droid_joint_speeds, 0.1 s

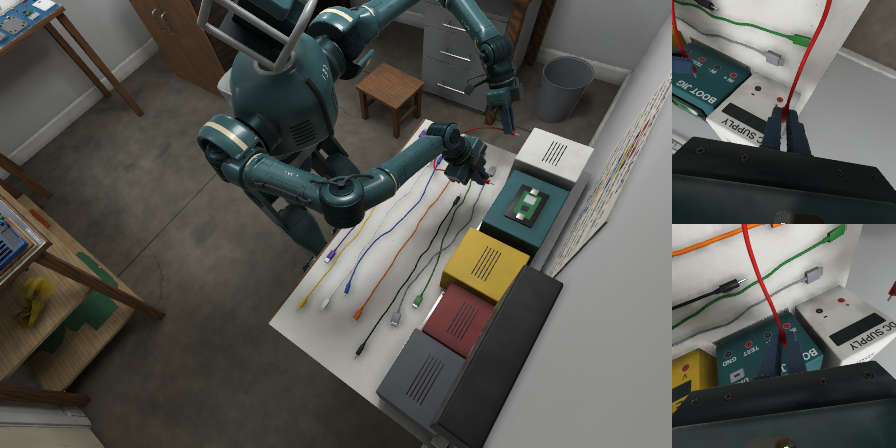R joints 94 -2 -102 79 -112 59 -85, 522 152 105, 46 29 -84, -2 95 32, 9. L joints 112 74 -122 107 -89 44 -143, 511 331 117, 49 -28 -83, -1 95 -32, 9. Torso joints 344. Base. Camera 672 -477 982, -40 31 -86, 80 59 -15

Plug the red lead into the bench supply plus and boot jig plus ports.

[-0.06, -0.05, -0.04, -0.08, -0.04, -0.05, -0.01, 1.00, -0.08, -0.05, -0.02, -0.02, -0.06, -0.10, 0.05, 1.00, -0.001, 0.000, 0.000, 0.00]
